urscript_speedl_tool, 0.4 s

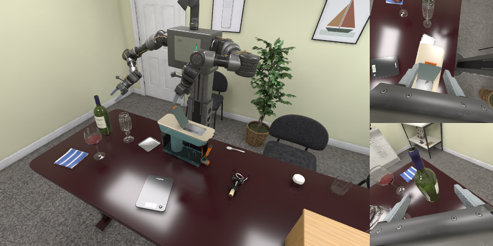R -548 693 1333, -69 58 -44, -53 0 85, 110. L -33 530 1004, -36 91 22, 52 0 85, 62. Base. Camera 1722, 1 57 82, 100 -2 0

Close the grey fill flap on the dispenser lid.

speedl(in_tool([0.000, 0.000, 0.000, 0.00, 0.00, 0.00]), a=5) # right
rq_move(0) # right
speedl(in_tool([0.003, 0.000, 0.100, 0.00, 0.00, 0.00]), a=5) # left
rq_move(111) # left
set_base([0.000, 0.000, 0.000])
